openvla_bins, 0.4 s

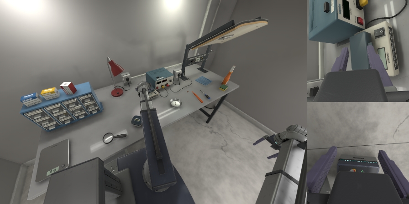R 717 319 673, 0 71 71, 36 66 -66, 80. L -31 -147 1011, 23 -9 97, 38 92 -1, 35. Camera 1611, 0 -71 -71

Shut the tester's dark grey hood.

128 128 128 128 128 128 255 128 127 120 136 130 131 223
